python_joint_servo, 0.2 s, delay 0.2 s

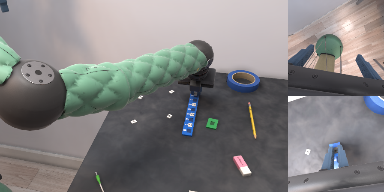R joints 42 51 -54 72 78 -54 -32, 889 -507 787, 34 29 -89, 64 -77 0, 11. L joints 140 -7 -143 136 109 -19 103, 443 -35 1063, 0 0 -100, 0 -100 0, 110. Torso joints 805. Camera 254 -1096 1390, 47 66 -59, 81 -59 -2
right.servo_j([0.740, 0.896, -0.938, 1.251, 1.369, -0.945, -0.553])
right.gripper.move(0.011)
left.servo_j([2.438, -0.125, -2.494, 2.373, 1.905, -0.340, 1.804])
left.gripper.move(0.110)
torso.move(0.805)

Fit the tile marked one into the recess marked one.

right.servo_j([0.737, 0.893, -0.938, 1.245, 1.370, -0.941, -0.558])
right.gripper.move(0.000)
